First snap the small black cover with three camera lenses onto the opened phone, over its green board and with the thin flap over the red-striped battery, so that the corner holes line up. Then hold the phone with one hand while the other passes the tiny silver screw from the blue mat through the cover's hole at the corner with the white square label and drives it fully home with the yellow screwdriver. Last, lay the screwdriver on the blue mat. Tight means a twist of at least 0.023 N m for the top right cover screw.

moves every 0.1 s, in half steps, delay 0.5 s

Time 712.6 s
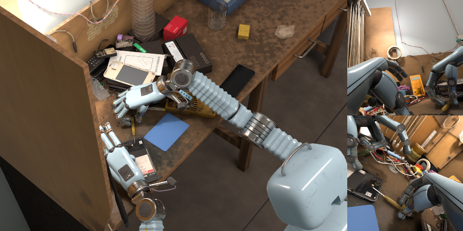C552 R466842511499600499401499488014t516576627i525606627m506605627r488630622l473633606e564829492 L457832481489560580560568457108t515469626i525345628m506345627r491437572l479439562e490860359

hold
Rt500498501
hold
hold
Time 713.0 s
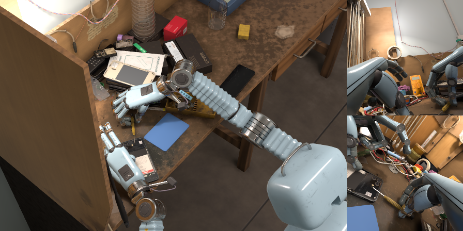C552 R466842511499600499401499488011t516579626i525606627m506605627r488630622l473633606e564829492 L457832481489560580560568457108t515469626i525345628m506345627r491437572l479439562e490860359

Rt500502499
hold
R500502500
Rt500498500
R500502500t500497501
R500502500
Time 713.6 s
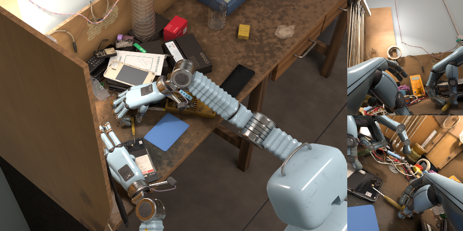C552 R466842511499600499401499488013t516577627i525606627m506605627r488630622l473633606e564829492 L457832481489560580560568457108t515469626i525345628m506345627r491437572l479439562e490860359

hold
Rt500501500
R500500500
hold
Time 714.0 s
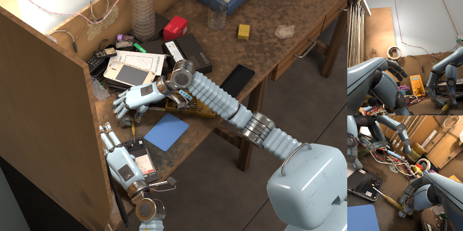C552 R466842511499600499401499488011t516578626i525606627m506605627r488630622l473633606e564830492 L457832481489560580560568457108t515469626i525345628m506345627r491437572l479439562e490860359

Rt500498500
Rt499495501
Rt499494501
Ri500493500m500494500
Rt499496501i501493500
Rt499497501i501493500m500494500
Ri500496500m500496500
Rt500501500
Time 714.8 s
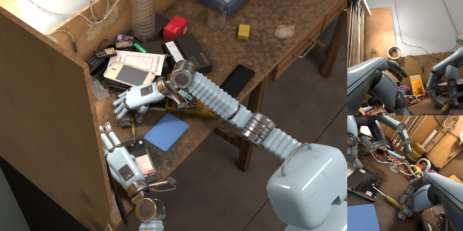C552 R466843511499600499401499488015t515574627i525606627m506605627r488630622l473633606e564830492 L457832481489560580560568457108t515469626i525345628m506345627r491437572l479439562e490860359

Rt501506498
Rt503512497
R500504500t503512496
Rt502507498
